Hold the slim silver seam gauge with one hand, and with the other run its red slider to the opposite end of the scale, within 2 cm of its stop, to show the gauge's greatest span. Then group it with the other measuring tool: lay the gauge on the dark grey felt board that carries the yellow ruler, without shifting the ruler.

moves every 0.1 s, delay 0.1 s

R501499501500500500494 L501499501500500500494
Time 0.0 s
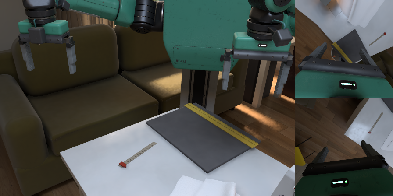C528 R434570419501600500598499482110e403528506 L561572397501600500402501517110e649529422

R505503499500505500500 L498502502497502501500
R512511496500513500487 L492508503493506502492
R519519494500521500500 L487514505490511502500
R524525492500527500491 L482517506487514504491
R526527490499531500500e508498481 L479519507485515505500
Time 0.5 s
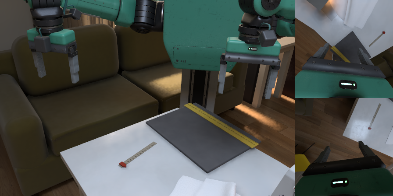C528 R441578416501600501589500455087e404528502 L555578398496599486405500532087e649531421

R527528490499532500491e509497480 L479519507485516506491
R527528490499532500500e509499479 L479519507485516507500
R527529490500532500491e511500476 L478519507485515508491
R527528490500532500500 L478519508486515509500
R527528490499532500490 L478519508487516510491
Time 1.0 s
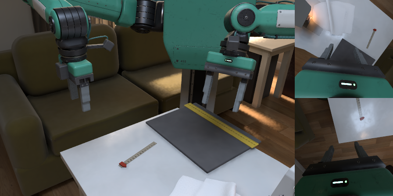C528 R456594410500600500547500412069e410527491 L542589402476590464418501558069e649538419

R527528490499532500500 L478519509488516511500
R526528490500532500491 L478519509488515511490
R525529490499532500500e516502474 L479519509489515512500
R525530490499532500491e517502474 L479520509489516513491
R525529491500532499500e518504474 L480520509490516513500
